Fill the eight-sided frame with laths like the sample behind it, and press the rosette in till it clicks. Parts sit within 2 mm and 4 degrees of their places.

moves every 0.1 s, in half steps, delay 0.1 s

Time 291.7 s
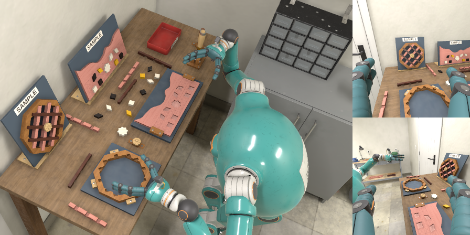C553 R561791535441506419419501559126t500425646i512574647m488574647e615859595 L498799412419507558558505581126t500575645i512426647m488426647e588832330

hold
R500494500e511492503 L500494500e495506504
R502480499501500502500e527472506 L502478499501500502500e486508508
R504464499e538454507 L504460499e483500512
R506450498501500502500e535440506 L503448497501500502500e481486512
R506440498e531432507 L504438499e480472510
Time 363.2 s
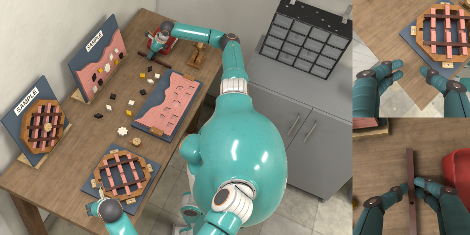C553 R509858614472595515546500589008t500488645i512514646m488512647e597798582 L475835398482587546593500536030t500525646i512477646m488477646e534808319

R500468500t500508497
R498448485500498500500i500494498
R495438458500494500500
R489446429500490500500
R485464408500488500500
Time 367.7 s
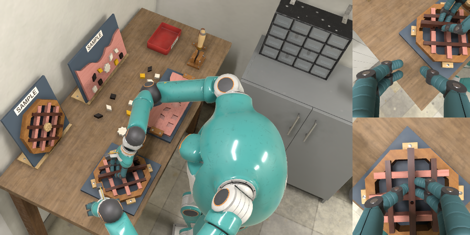C553 R483848439473596490464500593008t500488645i512513646m488512647e512814515 L475835398482587546593500536030t500525646i512477646m488477646e534808319

R498506501
R500506500502498499500
R500508500501498497500
R500508500
R500508500502500499500
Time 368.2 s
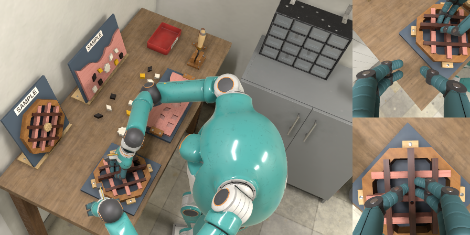C553 R483849439475596490462499593008t500488645i512513646m488512647e512815514 L475835398482587546593500536030t500525646i512477646m488477646e534808319

R500510500
R500510500
R500510500
R500510500
R500508500
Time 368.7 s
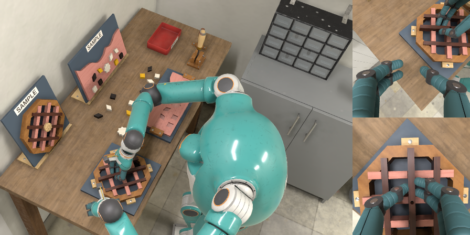C553 R483852439475596491463499593008t500488645i512513646m488512647e513816514 L475835398482587546593500536030t500525646i512477646m488477646e534808319

hold
hold
R500500500
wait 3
Rt500505498i500497499m500495498
Rt500501500i500499500m500499500
Rt500499500i500501500m500501500
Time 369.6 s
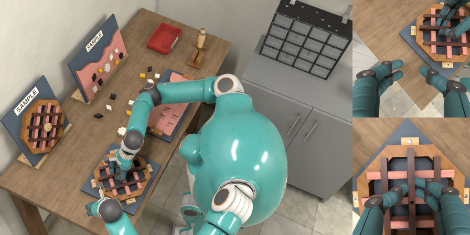C553 R483852439475596491463499593009t500487646i512513646m488513647e513816514 L475835398482587546593500536030t500525646i512477646m488477646e534808319

Rt500498500i500503500m500503500
Rt500497499i500504500m500504499
Rt500493499i500507500m500507499
Rt500485500i500518501m500514500
Rt500483500i500525500m500516500
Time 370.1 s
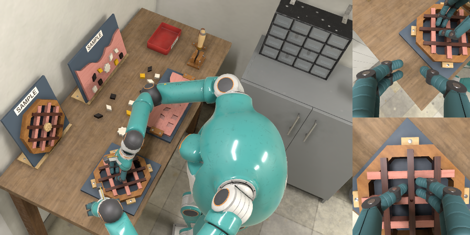C553 R483852439475596491463499593020t500481645i512518646m488518646e513816514 L475835398482587546593500536030t500525646i512477646m488477646e534808319

Rt500487500i500524500
Ri500519499
Ri500504500m500503500
Ri500495501
R500494500i500493501
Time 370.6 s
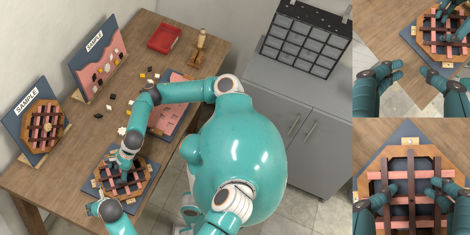C553 R483852439475596491463499593054t500466645i512542646m488533646e513816514 L475835398482587546593500536030t500525646i512477646m488477646e534808319

R500476500i500493501
R503458508497498502500i500494500
R513444528494490509500
R523450552492484514500
R530474571489478516500
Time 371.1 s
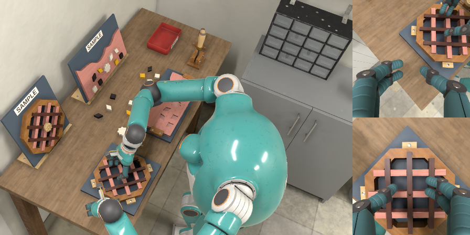C553 R485841445469594486457500590050t500466645i512533647m488533646e513813522 L475835398482587546593500536030t500525646i512477646m488477646e534808319

R535498582489474516500
R539508591493470511500e567506625
R540510593500468500500
R538510590510470489500
R533512583515474483500
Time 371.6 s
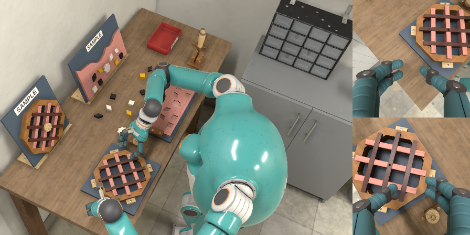C553 R496842469470592475434499575050t500466645i512533646m488533646e529813552 L475835398482587546593500536030t500525646i512477646m488477646e534808319

R531516580516476480500
R529522569514482484500
R522526550508490490500
R513522528
R505512511
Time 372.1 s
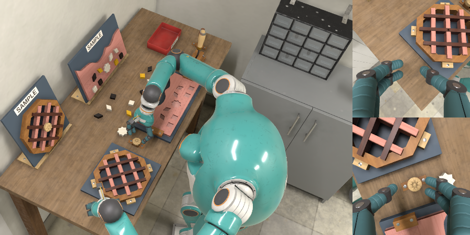C553 R502847484484597480424500565050t500466645i512533646m488533646e540810563 L475835398482587546593500536030t500525646i512477646m488477646e534808319

hold
hold
R494508499505502497500
R491518496510504494500
R491528494510504494500
